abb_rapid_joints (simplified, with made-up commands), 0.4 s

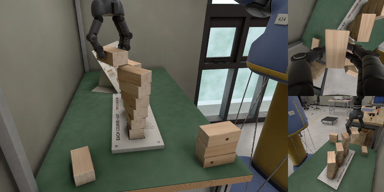R joints 120 20 -120 85 -74 29 -50, 866 -109 353, 0 0 -100, -93 -36 0, 55, tips 0 -39 176, 15 38 178, -15 38 178. Torso joints 645. Base. Camera 961 539 486, -29 -86 -43, -95 32 0
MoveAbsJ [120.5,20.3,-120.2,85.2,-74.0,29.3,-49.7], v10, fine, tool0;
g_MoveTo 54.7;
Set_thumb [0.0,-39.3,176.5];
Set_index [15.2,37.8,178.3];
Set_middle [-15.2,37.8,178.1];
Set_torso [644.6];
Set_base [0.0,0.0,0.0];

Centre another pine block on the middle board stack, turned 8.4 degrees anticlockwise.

MoveAbsJ [124.6,29.7,-121.6,97.6,-73.3,27.6,-54.6], v300, fine, tool0;
g_MoveTo 40.0;
Set_thumb [0.0,-24.9,173.1];
Set_index [15.2,26.0,176.3];
Set_middle [-15.2,26.0,176.0];
Set_base [0.0,0.1,0.0];
